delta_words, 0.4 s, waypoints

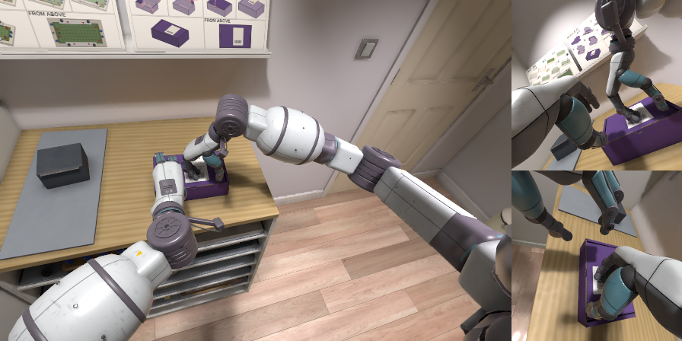R -66 650 540, 23 97 -2, -95 23 21, 57, tips 21 19 153, 30 96 155, 6 97 154. L -154 585 456, -23 77 59, 28 64 -72, 59, tips 21 -18 153, 30 -97 154, 5 -98 154. Base. Camera 1630, 11 74 66, 99 -14 0

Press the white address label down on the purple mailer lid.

R right 3 up 30 away 2 cw 1 tipright 1 open 19t500491500i500514499m500509500 L left 36 up 32 near 3 tipnear 1 ccw 3 tipright 1 open 15t500508500i500492500m500492500 B500500500
